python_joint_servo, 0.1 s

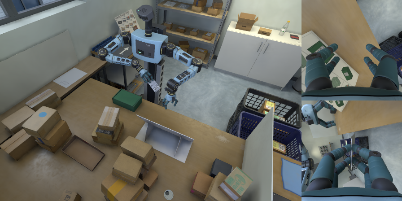R joints 75 25 -109 132 8 -39 -114, 280 150 189, 21 86 -47, -11 -46 -88, 0, tips 19 -6 130, 19 6 130, -19 4 131, -19 -7 130. L joints 76 77 -81 99 86 -86 -16, 452 409 166, 0 0 -100, -79 61 0, 64, tips 18 40 131, 19 -40 131, -19 -40 131, -19 40 131. Torso joints 688. Base. Camera 1376 669 1186, -63 -29 -72, -45 89 3
right.servo_j([1.307, 0.435, -1.895, 2.312, 0.137, -0.682, -1.982])
right.gripper.move(0.000)
right.move_thumb(0.019, -0.006, 0.130)
right.move_index(0.019, 0.006, 0.130)
right.move_middle(-0.019, 0.004, 0.131)
right.move_ring(-0.019, -0.007, 0.130)
left.servo_j([1.330, 1.341, -1.411, 1.732, 1.507, -1.506, -0.273])
left.gripper.move(0.064)
left.move_thumb(0.018, 0.040, 0.131)
left.move_index(0.019, -0.040, 0.131)
left.move_middle(-0.019, -0.040, 0.131)
left.move_ring(-0.019, 0.040, 0.131)
torso.move(0.688)
base.move(0.000, 0.000, 0.000)

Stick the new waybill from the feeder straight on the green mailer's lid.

right.servo_j([1.285, 0.437, -1.881, 2.309, 0.115, -0.724, -1.963])
right.move_thumb(0.019, 0.003, 0.126)
right.move_index(0.019, -0.005, 0.125)
right.move_middle(-0.019, -0.010, 0.124)
right.move_ring(-0.019, 0.009, 0.121)
left.servo_j([1.333, 1.328, -1.410, 1.745, 1.505, -1.511, -0.295])
left.gripper.move(0.059)
left.move_thumb(0.018, 0.035, 0.131)
left.move_index(0.019, -0.035, 0.131)
left.move_middle(-0.019, -0.035, 0.131)
left.move_ring(-0.019, 0.036, 0.131)
